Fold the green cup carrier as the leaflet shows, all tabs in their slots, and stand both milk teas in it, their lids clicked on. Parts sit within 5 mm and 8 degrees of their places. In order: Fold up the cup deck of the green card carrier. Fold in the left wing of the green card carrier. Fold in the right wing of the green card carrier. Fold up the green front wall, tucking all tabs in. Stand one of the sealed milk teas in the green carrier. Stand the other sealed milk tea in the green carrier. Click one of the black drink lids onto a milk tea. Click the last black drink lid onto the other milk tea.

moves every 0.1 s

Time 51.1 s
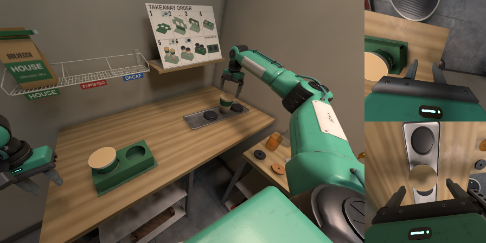C539 R574588432500600500555500416110e607550346 L405595293503600495416500446039e349533220

hold
hold
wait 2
R498498498
hold
hold
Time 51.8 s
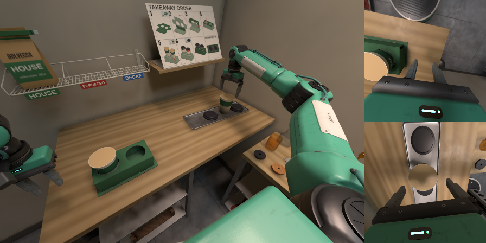C539 R573587432500600500555500416110e607550346 L405595293503600495416500446039e349533220

hold
R502511504
R504525508500500500497
R504533506e495511503
R501531502500500500497e498509501
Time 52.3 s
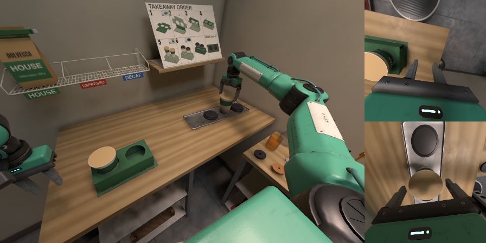C539 R575597434500600500555500416104e606552347 L405594293503600495416500446039e350532219

R500519499
R500506498501500500497
hold
R500498498500500500497
hold
